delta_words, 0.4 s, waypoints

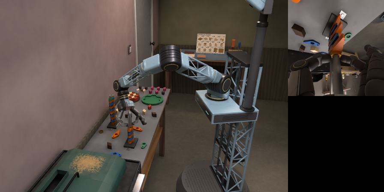R -110 872 1383, 22 82 -53, 96 -9 26, 24, tips 0 -25 158, 30 95 176, 0 22 160, -30 94 176. Base. Camera 1017, -1 43 90, 100 2 0

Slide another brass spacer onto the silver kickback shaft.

R down 1 tipaway 0 open 3t500498500i500500500m500501500r500500500 B500500500
